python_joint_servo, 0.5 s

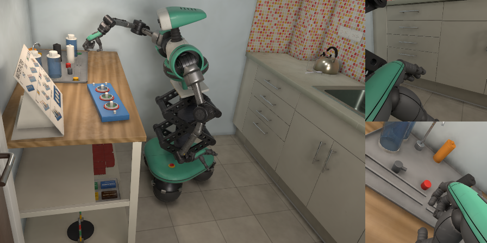R joints 119 59 -85 109 74 -78 52, 585 -204 952, -1 3 -100, 100 0 -1, 27, tips 16 18 106, 16 76 107, 6 43 74, -10 40 66, -21 39 60. L joints -7 35 -39 61 59 -100 -125, -112 351 433, -77 32 -55, 60 63 -48, 96, tips 15 12 123, 21 -106 124, 4 -106 125, -13 -107 122, -28 -104 102. Torso joints 130. Base. Camera 640 1774 1532, -30 -83 -47, -95 28 12
right.servo_j([2.073, 1.034, -1.488, 1.906, 1.291, -1.362, 0.910])
right.gripper.move(0.027)
right.move_thumb(0.016, 0.018, 0.106)
right.move_index(0.016, 0.076, 0.107)
right.move_middle(0.006, 0.043, 0.074)
right.move_ring(-0.010, 0.040, 0.066)
right.move_little(-0.021, 0.039, 0.060)
left.servo_j([-0.128, 0.615, -0.674, 1.056, 1.030, -1.740, -2.176])
left.gripper.move(0.096)
left.move_thumb(0.015, 0.012, 0.123)
left.move_index(0.021, -0.106, 0.124)
left.move_middle(0.004, -0.106, 0.125)
left.move_ring(-0.013, -0.107, 0.122)
left.move_little(-0.028, -0.104, 0.102)
torso.move(0.130)
base.move(0.000, 0.000, 0.000)

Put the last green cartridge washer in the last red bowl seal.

right.servo_j([2.114, 1.294, -1.482, 1.903, 1.312, -1.391, 0.769])
right.gripper.move(0.028)
right.move_thumb(0.016, 0.017, 0.106)
right.move_little(-0.022, 0.039, 0.060)
